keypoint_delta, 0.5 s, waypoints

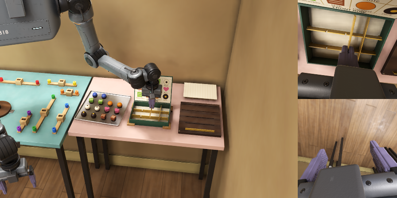R -481 1010 749, 0 100 0, -96 0 -29, 94. L 18 1053 1281, 1 100 4, 99 0 -17, 1. Base. Camera 1131, 0 62 78, 100 0 0

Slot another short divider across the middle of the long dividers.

R500500500 L494509502493501501501501498
